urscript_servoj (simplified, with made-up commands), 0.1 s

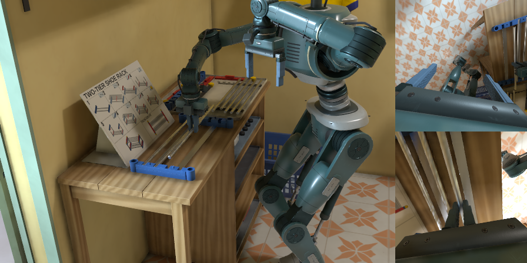R joints 79 17 -95 84 80 -83 9, 473 -42 67, -1 -3 -100, -86 52 -1, 11. L joints 144 70 -112 127 -58 103 -94, 300 279 352, -1 0 -100, 48 -88 0, 110. Torso joints 382. Base. Camera 694 1524 784, -14 -90 -42, -98 17 -5
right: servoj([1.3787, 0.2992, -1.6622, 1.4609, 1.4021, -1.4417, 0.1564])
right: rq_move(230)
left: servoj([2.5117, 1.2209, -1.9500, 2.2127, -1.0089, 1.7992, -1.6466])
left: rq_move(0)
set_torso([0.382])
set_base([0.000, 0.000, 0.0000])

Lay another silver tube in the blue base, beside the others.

right: servoj([1.3775, 0.2316, -1.6779, 1.3680, 1.4100, -1.4195, 0.1336])
right: rq_move(255)
left: servoj([2.5106, 1.2220, -1.9508, 2.2144, -1.0102, 1.7975, -1.6464])
